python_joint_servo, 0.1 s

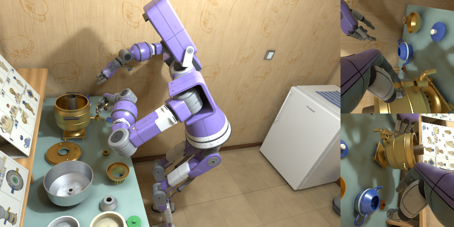R joints 70 85 -54 116 87 -29 -62, 511 -309 201, 62 -17 -76, 26 97 0, 27, tips 15 18 124, 15 75 126, 7 44 74, -10 40 66. L joints 81 23 -82 122 6 -73 2, 478 -70 160, 74 17 -64, -22 97 0, 5, tips 16 -33 124, 16 -60 125, 7 -45 62, -10 -43 56. Torso joints 418. Base. Camera 267 1000 909, -14 -82 -56, -99 6 16
right.servo_j([1.225, 1.483, -0.949, 2.033, 1.525, -0.515, -1.080])
right.gripper.move(0.027)
right.move_thumb(0.015, 0.018, 0.124)
right.move_index(0.015, 0.075, 0.126)
right.move_middle(0.007, 0.044, 0.074)
right.move_ring(-0.010, 0.040, 0.066)
left.servo_j([1.413, 0.398, -1.430, 2.128, 0.097, -1.271, 0.032])
left.gripper.move(0.005)
left.move_thumb(0.016, -0.033, 0.124)
left.move_index(0.016, -0.060, 0.125)
left.move_middle(0.007, -0.045, 0.062)
left.move_ring(-0.010, -0.043, 0.056)
torso.move(0.418)
base.move(0.000, 0.000, 0.000)

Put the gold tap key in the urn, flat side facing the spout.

right.gripper.move(0.026)
left.servo_j([1.390, 0.408, -1.449, 2.131, 0.020, -1.253, 0.042])
left.gripper.move(0.000)
left.move_thumb(0.019, -0.054, 0.116)
left.move_index(0.020, -0.038, 0.116)
left.move_ring(-0.010, -0.042, 0.056)
